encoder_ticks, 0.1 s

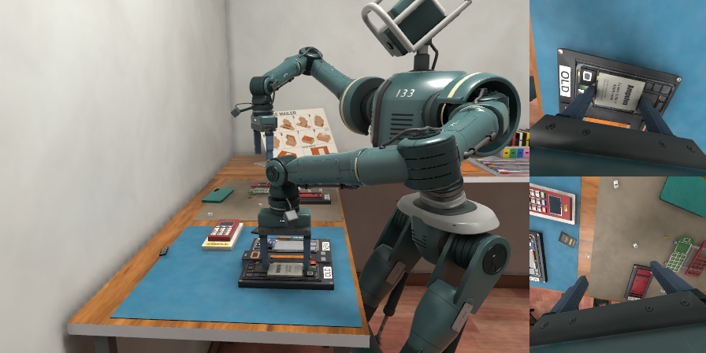R joints -19 121 20 122 -66 73 -141, 362 -324 199, 1 0 -100, 0 -100 0, 110. L joints 82 33 -96 96 -98 80 -52, 466 128 33, 0 0 -100, 90 -43 0, 79. Torso joints 377. Base. Camera 756 898 429, -30 -92 -23, -95 32 -4
1829,3425,2271,3432,1299,2875,440,110,2977,2428,956,3142,927,2963,1461,79,377,0,0,2048

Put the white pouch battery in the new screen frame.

1828,3425,2271,3432,1299,2875,440,110,2977,2427,956,3141,927,2963,1468,76,377,0,0,2048
